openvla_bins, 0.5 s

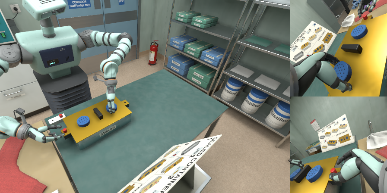R -375 153 678, 72 -11 68, 60 60 -54, 20, tips 13 17 105, 13 62 105, 5 37 62. L -181 53 821, -6 76 65, -25 -64 73, 67, tips 13 0 104, 18 -79 105, 3 -79 106. Base. Camera 1517, 6 -76 -65

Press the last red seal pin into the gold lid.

114 121 83 105 107 147 64 128 128 128 128 128 128 128 128 128 125 107 114 128 128 128 210 128 128 128 128 128 128 128 128 127 128 128 128
